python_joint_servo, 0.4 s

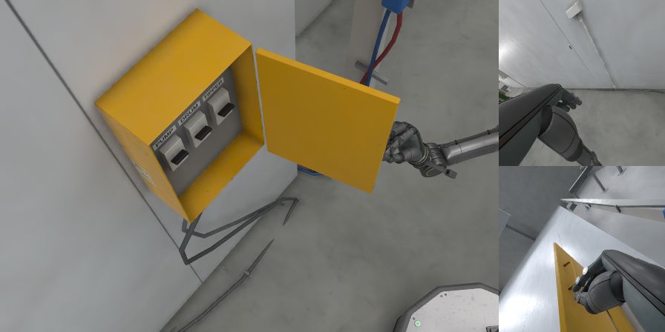R joints -31 40 120 40 58 39, 364 -440 1095, 80 49 36, -2 -57 82, 0, tips 18 49 147, 29 61 149, 7 60 148, -12 49 71, -26 48 64. L joints 45 56 96 53 -100 17, 689 495 1150, 0 0 -100, -100 0 0, 114, tips 18 13 147, 25 -124 148, 5 -124 149, -15 -125 145, -33 -123 122. Torso joints 748. Camera 631 137 2282, 5 -44 -90, -99 7 -9
right.servo_j([-0.544, 0.693, 2.090, 0.699, 1.009, 0.683])
right.gripper.move(0.000)
right.move_thumb(0.018, 0.049, 0.147)
right.move_index(0.029, 0.061, 0.149)
right.move_middle(0.007, 0.060, 0.148)
right.move_ring(-0.012, 0.049, 0.071)
right.move_little(-0.026, 0.048, 0.064)
left.servo_j([0.779, 0.979, 1.682, 0.932, -1.746, 0.300])
left.gripper.move(0.114)
left.move_thumb(0.018, 0.013, 0.147)
left.move_index(0.025, -0.124, 0.148)
left.move_middle(0.005, -0.124, 0.149)
left.move_ring(-0.015, -0.125, 0.145)
left.move_little(-0.033, -0.123, 0.122)
torso.move(0.748)

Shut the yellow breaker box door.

right.servo_j([-0.482, 0.717, 2.009, 0.695, 0.994, 0.772])
right.move_thumb(0.018, 0.051, 0.146)
right.move_index(0.029, 0.060, 0.149)
right.move_little(-0.025, 0.048, 0.065)
left.servo_j([0.776, 0.983, 1.687, 0.935, -1.745, 0.304])
